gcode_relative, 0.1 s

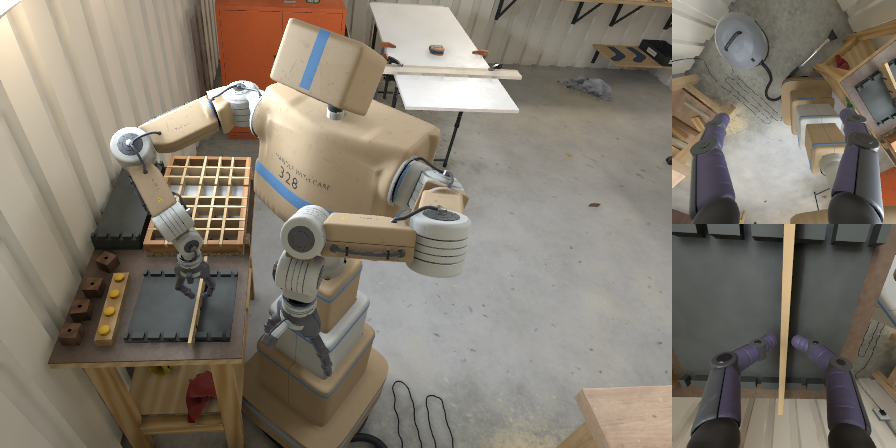R 314 -220 53, -1 0 -100, -63 78 0, 17, tips 0 -16 146, 0 17 147. L 404 212 335, 0 0 -100, 0 -100 0, 126, tips 0 75 146, 0 -74 147. Base. Camera 779 495 1137, -62 -37 -69, -58 81 8

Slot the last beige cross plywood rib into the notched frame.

T1 G91 G1 X-0.3 Y-0.1 Z-2.5 A0.0 B0.0 C0.0 S8.0
T1 M100 (thumb) 0.0 1.9 0.0
T1 M100 (index) 0.0 -1.8 0.0
